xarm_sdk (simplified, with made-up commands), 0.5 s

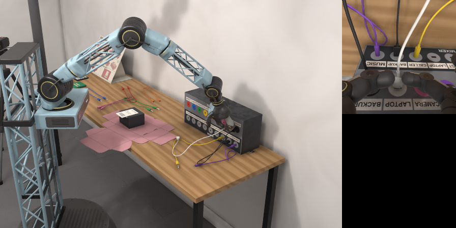R 913 0 138, 28 27 -92, -60 80 5, 10, tips 0 -19 159, 30 94 176, 0 14 161, -30 95 176. Base. Camera 613 -1929 1112, 1 91 -42, 100 -1 0
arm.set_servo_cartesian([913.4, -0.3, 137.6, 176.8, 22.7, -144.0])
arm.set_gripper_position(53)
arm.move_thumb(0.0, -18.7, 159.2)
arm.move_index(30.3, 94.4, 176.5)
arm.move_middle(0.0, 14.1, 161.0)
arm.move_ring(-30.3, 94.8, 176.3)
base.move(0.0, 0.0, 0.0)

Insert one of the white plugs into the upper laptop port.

arm.set_servo_cartesian([917.2, 5.3, 137.4, 176.9, 22.7, -144.2])
arm.set_gripper_position(0)
arm.move_thumb(0.0, 1.1, 145.2)
arm.move_index(30.3, 94.4, 176.6)
arm.move_middle(0.0, -17.0, 137.1)
arm.move_ring(-30.3, 94.7, 176.0)
base.move(0.1, 0.0, 0.0)
